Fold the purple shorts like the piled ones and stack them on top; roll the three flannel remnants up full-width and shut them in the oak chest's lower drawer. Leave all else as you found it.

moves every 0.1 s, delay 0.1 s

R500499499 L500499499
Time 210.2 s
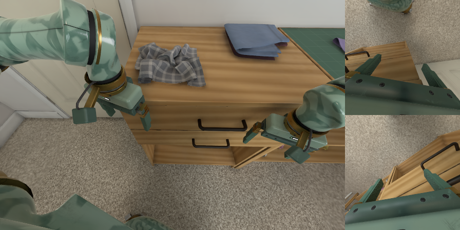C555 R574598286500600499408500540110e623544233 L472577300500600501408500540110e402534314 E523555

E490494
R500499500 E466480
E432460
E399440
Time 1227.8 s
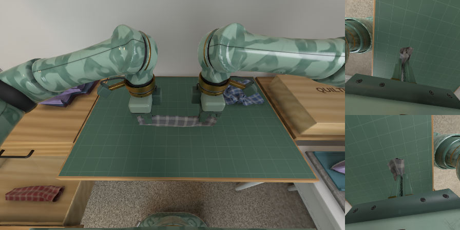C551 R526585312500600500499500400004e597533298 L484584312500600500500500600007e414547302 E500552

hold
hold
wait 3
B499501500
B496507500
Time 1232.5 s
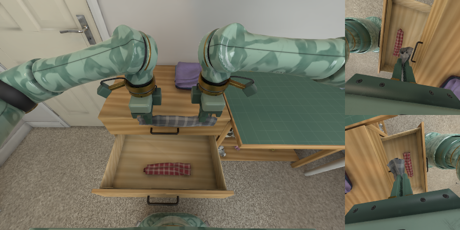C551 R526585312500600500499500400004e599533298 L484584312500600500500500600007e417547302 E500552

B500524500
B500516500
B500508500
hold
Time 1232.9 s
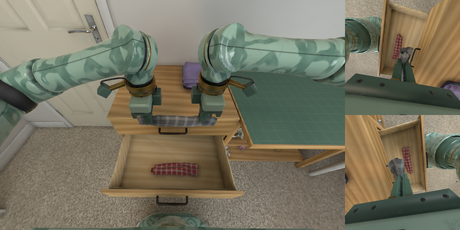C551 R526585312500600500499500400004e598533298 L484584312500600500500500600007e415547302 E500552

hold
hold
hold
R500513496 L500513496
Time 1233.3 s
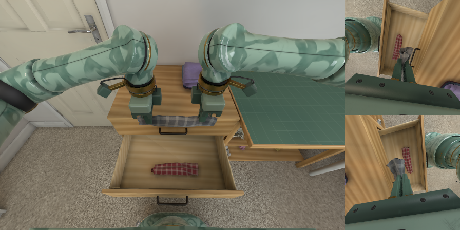C551 R526585312500600500499500400004e597533298 L484584312500600500500500600007e414547302 E500552

R501526494 L501526493
R501533493 L500532492
R500532492 L500531493
R500532492 L500531492e499531491
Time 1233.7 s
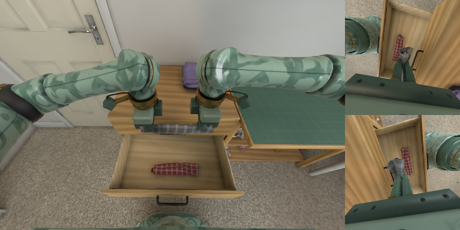C551 R526595309500600500499500400004e598539298 L484595309500600500500500600007e414553300 E500552

R500532492 L500532492
R501532492 L501532492
R501532492 L501532492
R501532492 L500531491
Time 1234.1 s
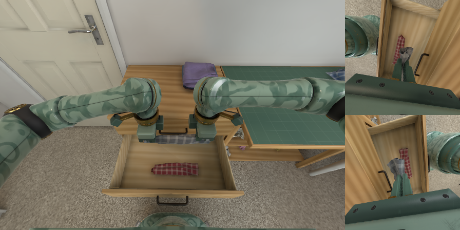C551 R526609306500600500499500400004e598548297 L484608306500600500500500600007e414565296 E500552

R500532492e500526494 L500532492500501499500
R500532493e499526493 L500531492e500529483
R501532493500500499500e499524492 L500532493
R501531493498500499500e498521493 L500531493499500500500
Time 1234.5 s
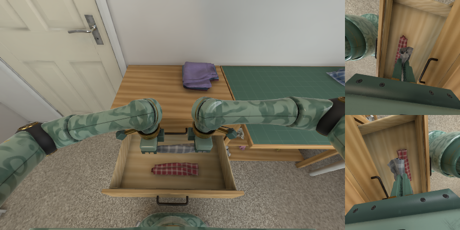C551 R526623303500600500499500400004e598559294 L484622303500600500501500600007e414577290 E500552

R500532493497500500500 L500532493497500500500
R500532494496500500500 L500532494495500500500
R501532494496500500500 L500532495495500500500
R501532494495500500500 L501531494496500500500
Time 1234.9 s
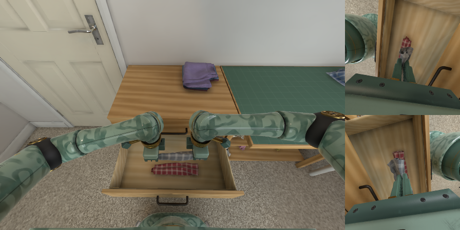C551 R526636300501600495499495400004e597568292 L484636301500600494501506600007e415586284 E500552

R500532494495500500500 L501531494496500500500
R500532495496500500500 L500531494496500500500
R500532494496500500500 L499532494495500499500
R500532492494500501500 L500532492494500499500e507515486
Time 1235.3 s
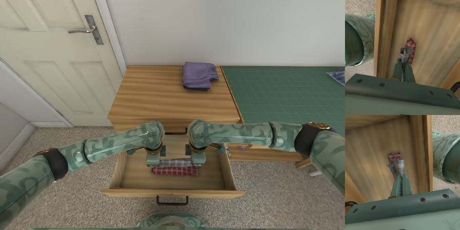C551 R526650298501599488500488401004e594576288 L484650298500599487501513599007e417592279 E500552

R500532491493500501500 L500532492493500500500
R501533491493500500500 L500533491493500500500
R500533491493500500500 L500533491493500500500
R500533491492500500500 L500533491493500500500
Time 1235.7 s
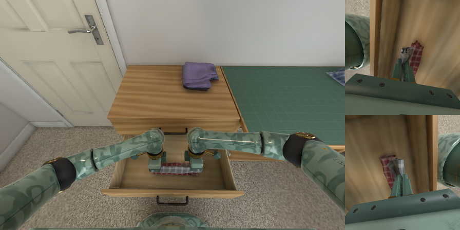C551 R526664294500597478500478403004e591583285 L484664294500597477501523597007e421598274 E500552

R500531491493501500500 L500530492493500500500
R501519494496500500500 L500519495
R500506498
R500500500500500500500 L500500499500500500500
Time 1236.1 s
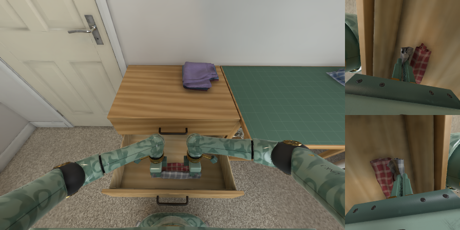C551 R526674291500595470500470405004e586589282 L484674292500595469501531595007e426601271 E500552

hold
hold
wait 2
R500505496497500500500 L499505495497500500500
R500511491494500500500 L499511491494500500500
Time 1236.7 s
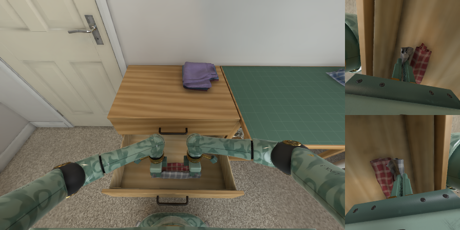C551 R526674292500595470500470405004e586589282 L484674292500595469501531595007e426601271 E500552

R500515488492500500500 L500515489493500500500
R501515489493500500500 L500514489493500500500
R501514490494500500500 L500513491494500500500
R500512492496500500500 L500513493496500500500
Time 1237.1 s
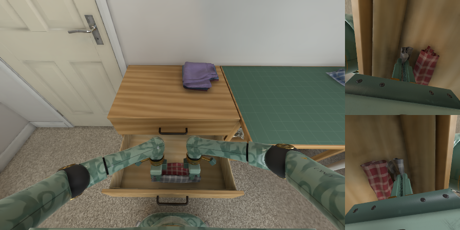C551 R526680288500592461499461408004e582592281 L484679288500592460501540592007e429602270 E500552

R500512494496500500500 L500513493497500500500
R500512494497500500500 L500512494497500500500
R500512498498500500500 L500511499
R500511503 L499511503
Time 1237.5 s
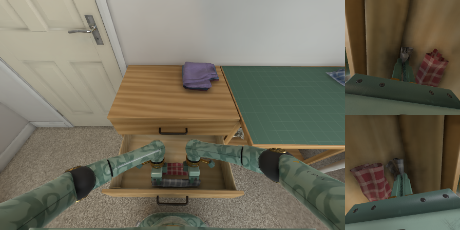C551 R526685285500589455500455411004e578595279 L484685285500589455501545589006e433604269 E500552

R500511505 L500511505
R500510504 L500510505
R500506502 L500506503
R501502501
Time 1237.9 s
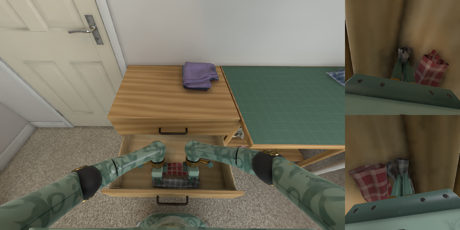C551 R526690286499589454500454411004e573597278 L484690286500589454501546589007e438604270 E500552

hold
hold
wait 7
R500499500500500500510 L500499501500500500504
R500498501500500500516 L500498501500500500514
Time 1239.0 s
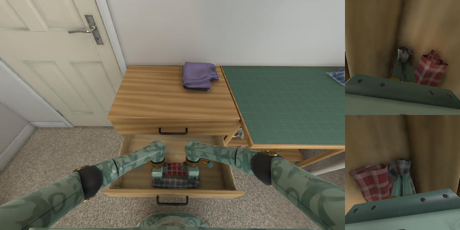C551 R526691286499589455500455411004e573597278 L484690286500589455501545589007e438604270 E500552

R500497501 L500497501
R500496501 L500496501
R500491503502500500500 L500491503501500500500
R500485506503500500504 L500485506503500500504
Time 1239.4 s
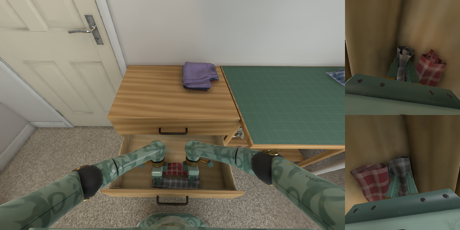C551 R526690287499589455500455411020e573596278 L484689287500589455501545589021e438604270 E500552

R500482507503500500500 L500482507503500500500
R500481507504500500500 L500481507504500500500
R500478508506500499500 L500478507506500500500
R500474508509500499500 L500474507509500500500
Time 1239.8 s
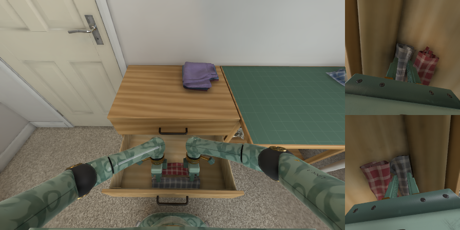C551 R526683290499591459500459409024e579593280 L484683290500591459501541591025e433602271 E500552

R499472508510500500500 L500472507510500500500
R500473506510500500500 L500473507510500500500
R500483504506500500500 L500483504
hold
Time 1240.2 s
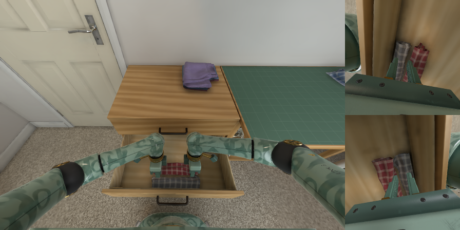C551 R526672293500596472499472404024e587588283 L484672293500596473501527596025e424600272 E500552

L500500500500500500500
hold
hold
R500484502503500500500 L499484502502500500500
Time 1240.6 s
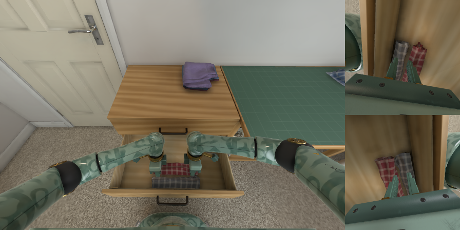C551 R526671294500597474499474403024e588587283 L484670294500597474501526597025e423600272 E500552

R500468504505500500503 L498469504505500500503
R501460506506500500500 L497461505506500500500
R501462505506500500500 L497462504506500500500
R501461505506500500500 L497462506506500500500
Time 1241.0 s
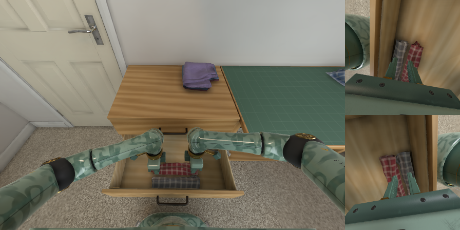C551 R526660295500598480499480402027e592582285 L483660295500598480501520598028e419597274 E500552

R501461505506500500500 L496462505506500500500
R501461506506499500500 L496462505505500500500
R501461506506500499503 L497462505505500500503e492484512
R501461505506500500500 L497462506506500500500e493483513
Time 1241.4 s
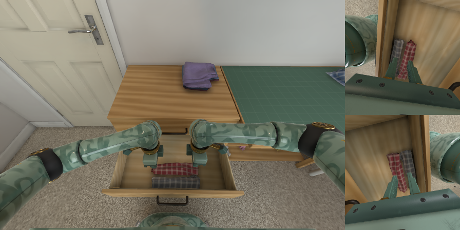C551 R527644298500599489500489401027e597574288 L482644298500599489500511599028e414590279 E500552

R502461505505500500500 L496462505506500500500e493480514
R506462505503500500500 L491462505e490476514
R511462504502500500504 L486462505501500501503e486474513
R514462504 L484463504
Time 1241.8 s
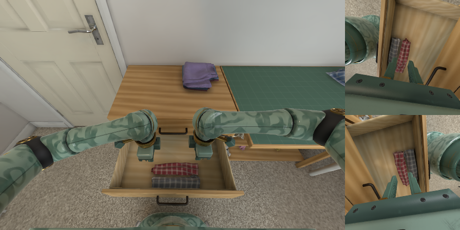C551 R528628300500600497499497400030e600564292 L480628300501600497500503600031e410582285 E500552

R515462504 L483462504
R515462504500500499500 L483462505501500500500
R515462504501500499503 L483462505501500500503
R514462504 L483462505
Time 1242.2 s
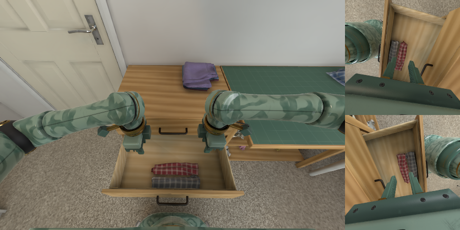C551 R534612302500600498499498400034e606552291 L473612302500600498501502600034e403570289 E500552

R514462504 L483462505e486471502
R515462505500500500500 L483463504500500500500
R515462505501500500503 L483463504501500501504
R515463504 L483463505
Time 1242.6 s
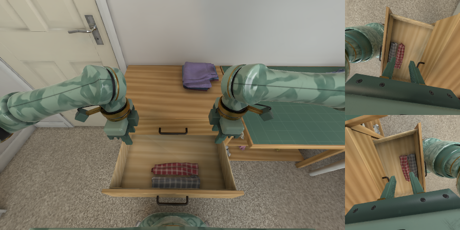C551 R540596304500600499499499400037e612541289 L466596305501600499501501600037e396557290 E500552

R514465503 L485465504
R508477502 L490477503500500500500
hold
hold
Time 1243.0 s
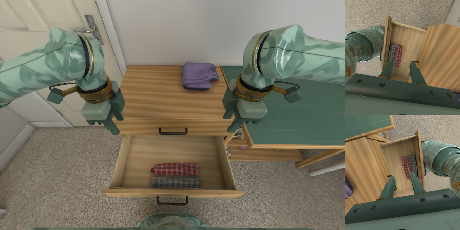C551 R546583306500600500499500400040e615532286 L460583306500600500501500600041e392546289 E500552

hold
hold
B500496500
B500490500
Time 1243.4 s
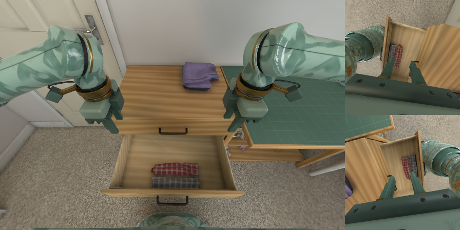C551 R546583306500600500499500400040e615532286 L460583307500600500501500600041e392546289 E500552

R502500500 B500483500
B500476500
B500469500
B500462500
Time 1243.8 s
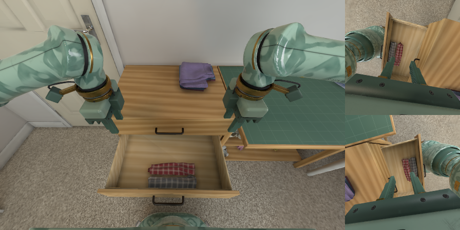C551 R546583306500600500499500400040e616532286 L460583307500600500501500600041e392546289 E500552

B500457500
B500451500
B500446500
B500443500
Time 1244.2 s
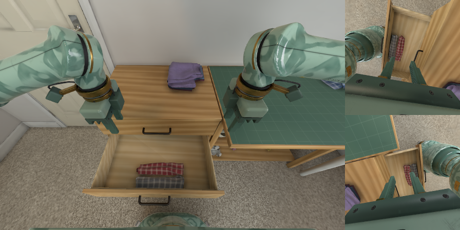C551 R546583306500600500499500400040e616532286 L460583307500600500501500600041e392546289 E500552

B500439500
B500436500
B500434500
B500434500
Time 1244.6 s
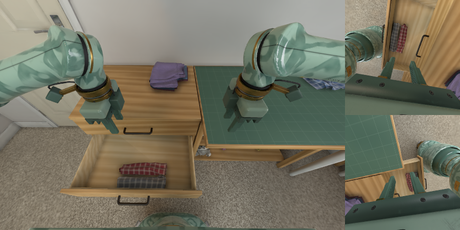C551 R546583306500600500499500400040e616532286 L460583307500600500501500600041e392546289 E500552

B500434500
B500434500
B500436500
B500438500
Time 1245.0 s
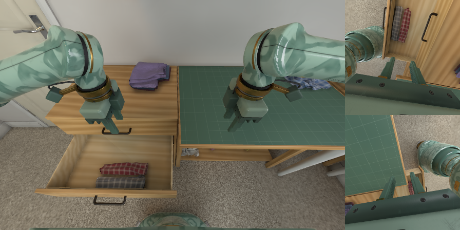C551 R546583306500600500499500400040e615532286 L460583307500600500501500600041e392546289 E500552

B500441500
B500445500
B500450500
B500455500
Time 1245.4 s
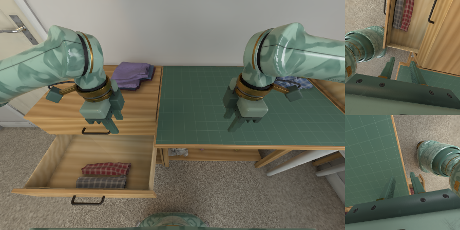C551 R546583306500600500499500400040e615532286 L460583307500600500501500600041e392546289 E500552

B500461500
B500467500
B500474500
B500480500
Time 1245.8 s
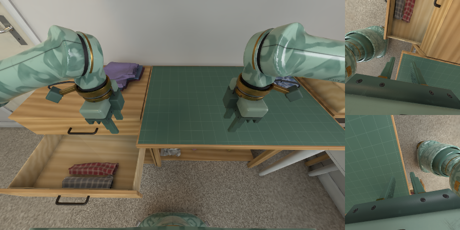C551 R546583306500600500499500400040e615532286 L460583307500600500501500600041e392546289 E500552

B500487500
hold
B502497499
B504494498
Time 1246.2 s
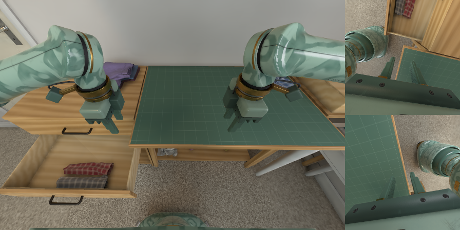C551 R546583306500600500499500400040e615532286 L459583307500600500501500600041e391546289 E500552

B506489496
B509484494
L501499499 B512479491
B514474490
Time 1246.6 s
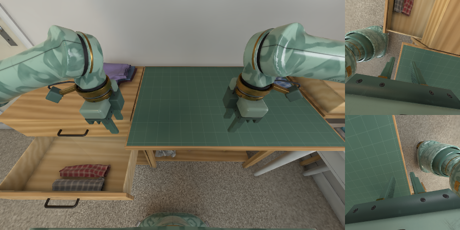C551 R546583306500600500499500400040e615532286 L460583307500600500501500600041e392546289 E500552

B516470488
B518466487
B520463486
B522460485
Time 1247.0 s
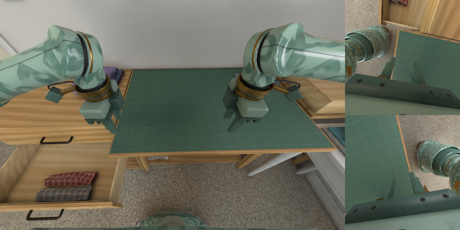C551 R546583306500600500499500400040e616532286 L460583306500600500501500600041e392546289 E500552

B523458483
B524455483
B525454482
B526453482
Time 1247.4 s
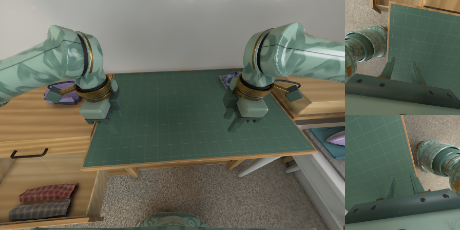C551 R546583306500600500499500400040e615532286 L460583306500600500501500600041e392546289 E500552

B526452481
B526452481
B526452481
B525453482
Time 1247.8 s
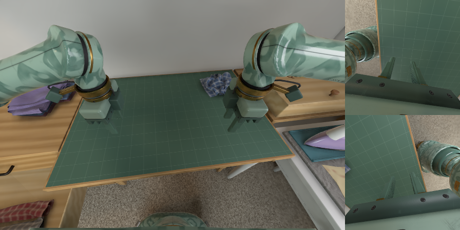C551 R546583306500600500499500400040e615532285 L460583306500600500501500600041e392546289 E500552

B524455483
B523457483
B522460484
B521463486
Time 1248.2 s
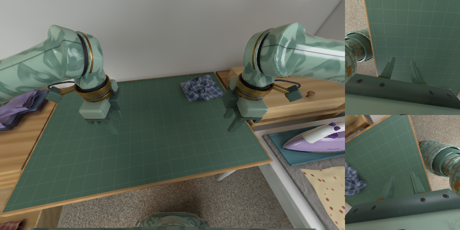C551 R546583306500600500499500400040e615532286 L460583306500600500501500600041e392546289 E500552

B519466487
B517469488
B514474490
B512478492
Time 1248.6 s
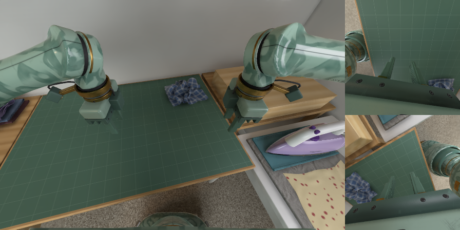C551 R546583306500600500499500400040e615532285 L460583306500600500501500600041e392546289 E500552

B509483493
R499499499 B507488495
B504493497
hold
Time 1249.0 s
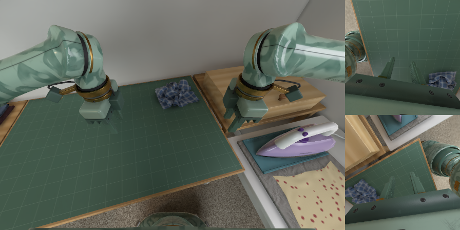C551 R546583306500600500499500400040e615532286 L459583306500600500501500600041e391546289 E500552

hold
R495503514500499500500 L507503512500499500500
R492507530500498500500 L516507525500498500500
R490510538500498500500 L520510532500498500500
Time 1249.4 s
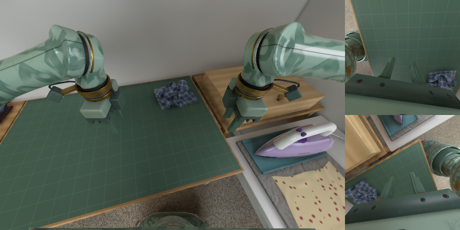C551 R545583308500600500500500400040e615533287 L461583309500600500500500600041e393546290 E500552

R490509537500498500500 L520509531501498500500
R489508536501497500500 L520509530501498500500
R489508536501497500500 L520509530501497500500e527512513
R489509537501498500500 L520509531
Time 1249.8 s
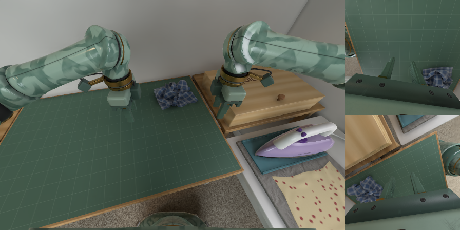C551 R541587323500600499503499400040e607536293 L469587321500600499497501600041e403549296 E500552

R489509537501498500500 L520509532501498499500
R489508536501497500500 L520508531501498499500
R489509536 L520508531501497500500
R489509537501498501500 L520509531501497500500
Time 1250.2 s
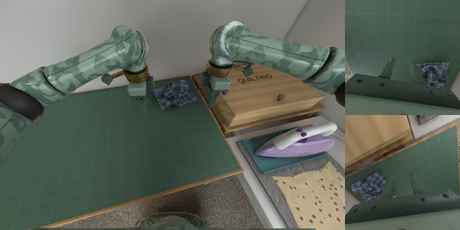C551 R536591339501600499507499400040e596540299 L477591334500600499494501600041e415553301 E500552

R489509538501497501500 L520509532e534510506
R489509537 L520508532502498499500
R490508534502498500500 L518507529502497500500
R493504521 L512505518
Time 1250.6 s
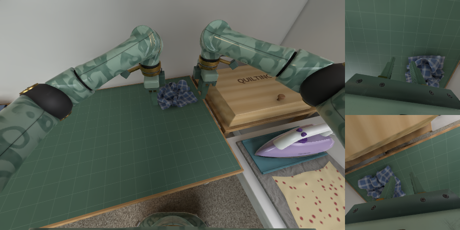C551 R532595354500600499510499401040e583543303 L485595347500600499490501600041e430556304 E500552

R497501508
hold
hold
R498508505500498500500 L500508503500498500497
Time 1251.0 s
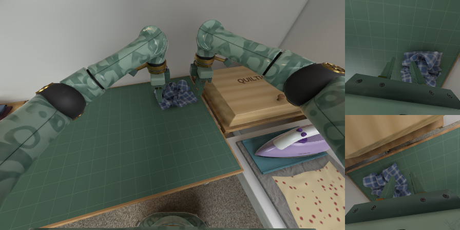C551 R530597360500600500511500401040e578544305 L488597352500600500488500599041e435556305 E500552

R497517510500496500500 L500517505500495500494
R495522512500496500500 L500522506500494500500
R495522512500496500500 L500521507501494500500
R495521513501496500500 L501521506501494499500
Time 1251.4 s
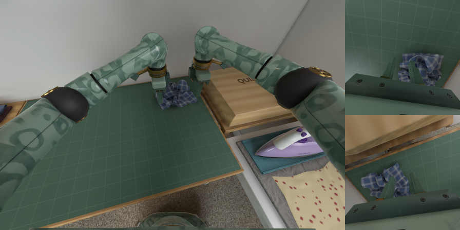C551 R529602363500600500515500401040e573547305 L488602353500600500483500599035e437559304 E500552

R496519512501497500500 L501519506501494499500
R497512507501498500500 L500512503500496500500
R499504502 L500503501500498500497
hold
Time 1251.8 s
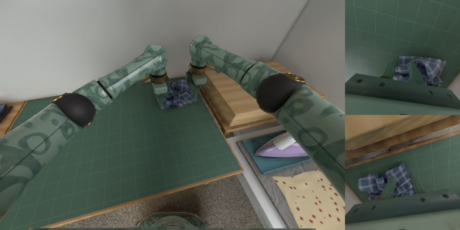C551 R527610368500600500520500402040e564551305 L489610356500600500475500597035e440562303 E500552

hold
hold
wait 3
R501499500
hold
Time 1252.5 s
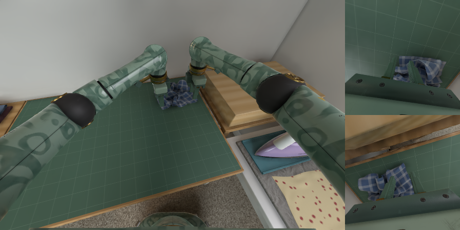C551 R527610368500600500520500402040e564551305 L489610356500600500475500597032e439562303 E500552

hold
L501499499
hold
R500500499500499500500 L500500500
R499505499500496500500 L500505500500495500500
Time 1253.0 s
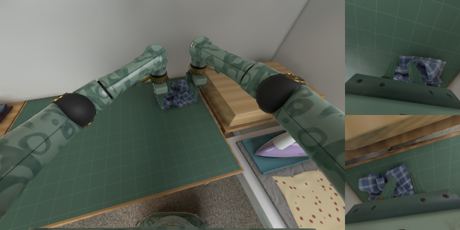C551 R528610368500600500520500402040e564551305 L489610356500600500475500597032e440562303 E500552

R499511499500493500500 L500511500500491500500
R499514498500491500500 L501514499500488500500
R499514498500491500500 L501515499500489500500
R499516499500494500500 L501515499501493500500
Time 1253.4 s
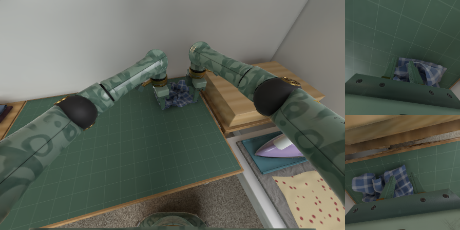C551 R527615368500600500530500405040e564553305 L489615356500600500462500593032e440564302 E500552

R499518499 L500515500
R500512500 L500510500
hold
L500500499500500500500
